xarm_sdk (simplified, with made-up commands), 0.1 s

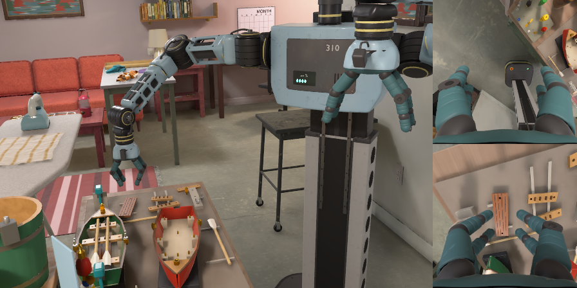R 297 -584 108, -1 1 -100, -53 85 1, 37, tips 19 -27 131, 19 27 131, -19 27 131, -19 -27 131. L 509 225 470, 0 0 -100, 0 -100 0, 112, tips 19 66 131, 19 -66 131, -19 -66 131, -19 66 131. Base. Camera 1258 401 678, -79 -52 -32, -54 84 -4
right.set_servo_cartesian([296.5, -584.2, 108.0, 179.2, -0.2, -148.1])
right.set_gripper_position(283)
right.move_thumb(18.6, -26.6, 131.3)
right.move_index(18.6, 26.8, 131.3)
right.move_middle(-18.6, 26.8, 131.3)
right.move_ring(-18.6, -26.9, 131.3)
left.set_servo_cartesian([508.8, 225.1, 469.8, -180.0, 0.1, 0.0])
left.set_gripper_position(850)
left.move_thumb(18.6, 66.1, 131.0)
left.move_index(18.6, -66.1, 131.0)
left.move_middle(-18.6, -66.1, 131.0)
left.move_ring(-18.6, 66.1, 131.0)
base.move(0.0, 0.0, 0.0)

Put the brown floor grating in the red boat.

right.set_servo_cartesian([295.3, -596.4, 78.8, 180.2, -0.3, -146.7])
right.set_gripper_position(284)
right.move_thumb(18.6, -26.8, 131.4)
right.move_index(18.6, 27.4, 131.5)
right.move_middle(-18.6, 27.4, 131.5)
right.move_ring(-18.6, -27.4, 131.5)
left.set_servo_cartesian([508.8, 225.2, 469.7, -180.0, 0.0, 0.0])
